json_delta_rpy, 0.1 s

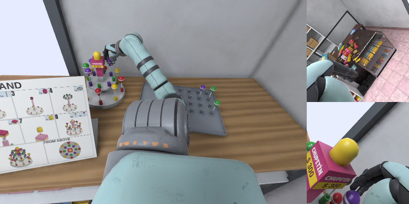R 283 -729 182, 29 -19 -94, 71 -61 34, 26, tips 12 20 104, 20 57 105, 5 59 105. L 416 292 456, 1 0 -100, -100 0 -1, 81, tips 13 10 103, 18 -89 104, 3 -90 105. Base. Head -85 44. Camera 43 -83 563, 1 -72 -69, -99 -9 9

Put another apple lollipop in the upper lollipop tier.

{"right": {"grip": 0.39, "index": {"index_x": 0.0, "index_y": 2.0, "index_z": 0.1}}}
